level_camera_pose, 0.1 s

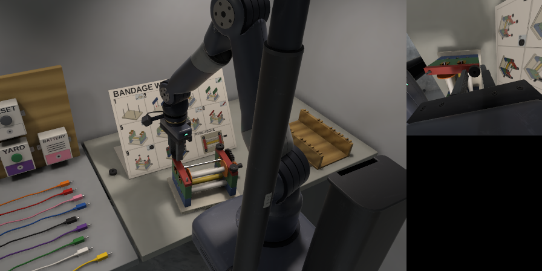R -59 717 887, 0 100 0, -56 0 83, 31. Base. Camera 851, 2 59 81, 100 -4 0
R485679472500600500444500583031 B500500500

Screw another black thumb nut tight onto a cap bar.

R485679472500600500410500544031
